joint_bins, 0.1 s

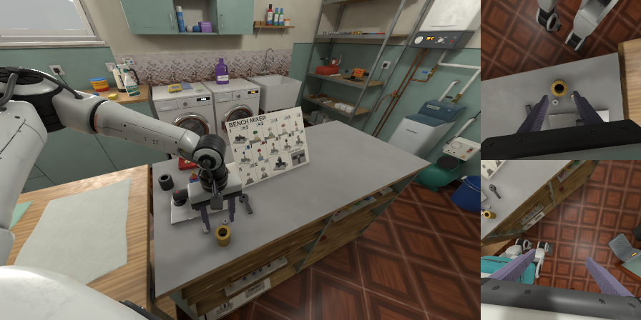R joints 10 132 23 108 -38 102 -150, 290 -332 431, 0 0 -100, 0 -100 0, 128. L joints 111 46 -122 121 -85 69 113, 380 196 101, 0 0 -100, -68 73 0, 63. Torso joints 372. Base. Head 22 38. Camera 150 33 554, 73 30 -61, 38 -93 0

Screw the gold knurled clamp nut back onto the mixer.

128 128 128 128 128 128 128 255 124 127 127 129 124 125 173 125 128 128 128 128 128 128
